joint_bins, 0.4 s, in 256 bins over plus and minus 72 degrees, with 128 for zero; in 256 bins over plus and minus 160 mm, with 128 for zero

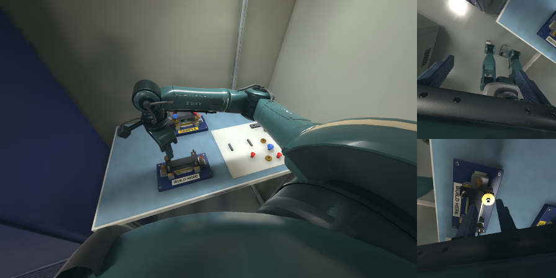R joints 74 31 -73 105 -101 102 154, 428 -98 104, 0 0 -100, 99 14 0, 33. L joints 148 56 -109 121 -48 99 -116, 300 217 336, 0 0 -100, 0 -100 0, 110. Torso joints 452. Base. Head -34 46. Camera 96 -46 477, 58 -40 -71, -57 -82 0

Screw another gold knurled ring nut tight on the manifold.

136 140 123 139 137 124 112 77 128 128 128 128 128 128 128 255 129 128 128 128 128 128
